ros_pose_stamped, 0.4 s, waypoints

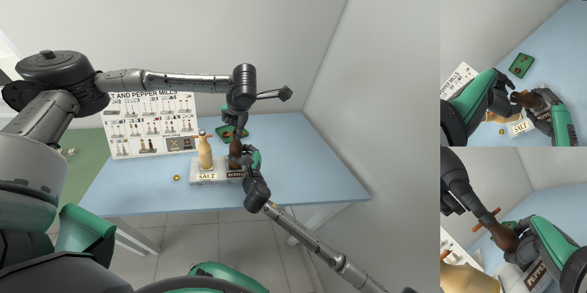R 500 122 114, 50 79 -35, 85 -52 5, 46, tips 15 14 124, 20 76 125, 5 76 125, -13 72 122, -28 90 109. L 505 130 207, -5 1 -100, -91 -41 4, 23, tips 14 -20 125, 15 -73 125, 6 -44 74, -10 -41 65, -22 -39 59. Base. Head 21 40. Camera 113 31 529, 66 28 -70, 36 -93 -3
right_pose: {position: {x: 0.4999, y: 0.1224, z: 0.1138}, orientation: {x: -0.708, y: -0.416, z: -0.508, w: 0.261}}
right_gripper: {position: 0.0465}
right_thumb: {thumb_x: 0.0149, thumb_y: 0.0142, thumb_z: 0.1244}
right_index: {index_x: 0.0204, index_y: 0.0759, index_z: 0.1255}
right_middle: {middle_x: 0.0049, middle_y: 0.0755, middle_z: 0.1254}
right_ring: {ring_x: -0.0128, ring_y: 0.0725, ring_z: 0.1216}
right_little: {little_x: -0.0279, little_y: 0.0901, little_z: 0.1090}
left_pose: {position: {x: 0.5051, y: 0.1297, z: 0.2067}, orientation: {x: 0.838, y: -0.545, z: -0.025, w: 0.008}}
left_gripper: {position: 0.0232}
left_thumb: {thumb_x: 0.0145, thumb_y: -0.0203, thumb_z: 0.1245}
left_index: {index_x: 0.0148, index_y: -0.0732, index_z: 0.1251}
left_middle: {middle_x: 0.0064, middle_y: -0.0438, middle_z: 0.0736}
left_ring: {ring_x: -0.0096, ring_y: -0.0406, ring_z: 0.0654}
left_little: {little_x: -0.0217, little_y: -0.0392, little_z: 0.0593}
base: {forward: 0.0000, left: 0.0000, turn_left: 0.000}
head: {pan: 0.373, tilt: 0.701}

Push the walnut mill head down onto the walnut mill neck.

right_pose: {position: {x: 0.5002, y: 0.1225, z: 0.1133}, orientation: {x: -0.708, y: -0.417, z: -0.507, w: 0.260}}
right_gripper: {position: 0.0323}
right_thumb: {thumb_x: 0.0124, thumb_y: 0.0321, thumb_z: 0.1215}
right_index: {index_x: 0.0204, index_y: 0.0645, index_z: 0.1236}
right_middle: {middle_x: 0.0044, middle_y: 0.0703, middle_z: 0.1241}
right_ring: {ring_x: -0.0127, ring_y: 0.0716, ring_z: 0.1214}
right_little: {little_x: -0.0278, little_y: 0.0902, little_z: 0.1090}
left_pose: {position: {x: 0.4967, y: 0.1431, z: 0.2569}, orientation: {x: 0.838, y: -0.545, z: -0.025, w: 0.008}}
left_gripper: {position: 0.0231}
left_thumb: {thumb_x: 0.0144, thumb_y: -0.0204, thumb_z: 0.1245}
left_index: {index_x: 0.0147, index_y: -0.0729, index_z: 0.1251}
left_middle: {middle_x: 0.0064, middle_y: -0.0440, middle_z: 0.0739}
left_ring: {ring_x: -0.0096, ring_y: -0.0406, ring_z: 0.0656}
left_little: {little_x: -0.0215, little_y: -0.0387, little_z: 0.0595}
head: {pan: 0.372, tilt: 0.701}
